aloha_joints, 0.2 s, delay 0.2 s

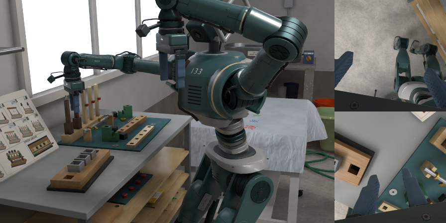R joints 92 62 -81 89 -89 100 17, 484 -376 199, 0 0 -100, 18 -98 0, 36. L joints -5 124 44 110 -43 107 -137, 299 297 419, 0 0 -100, 0 -100 0, 110. Torso joints 410. Base. Camera 661 1271 613, -32 -91 -26, -94 34 -2
[-0.094, 2.161, 0.769, 1.920, -0.759, 1.862, -2.398, 1.00, 1.602, 1.081, -1.420, 1.556, -1.558, 1.752, 0.295, 0.33, 0.410, 0.000, 0.000, 0.000]

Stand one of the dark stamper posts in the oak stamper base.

[-0.093, 2.165, 0.771, 1.913, -0.756, 1.867, -2.401, 1.00, 1.706, 1.098, -1.421, 1.293, -1.588, 1.851, 0.435, 0.33, 0.408, 0.000, 0.000, 0.000]
